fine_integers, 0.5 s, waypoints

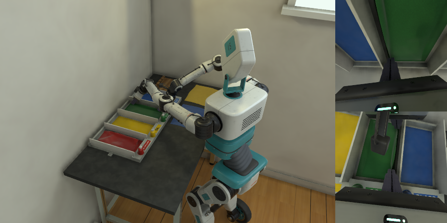R 596 50 851, 44 17 -88, 42 -90 3, 2. L 784 138 852, 56 10 -82, -42 89 -17, 2. Base. Camera -640 1130 2058, 59 -55 -60, -68 -74 1
59600,5015,85115,-29036,-6595,-7333,194,78382,13847,85203,-6143,24652,-519,208,0,0,0

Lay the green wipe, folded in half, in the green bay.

59601,5017,85017,-29054,-6603,-7312,1294,78377,13988,85003,-6142,24652,-519,1308,-1,0,-1
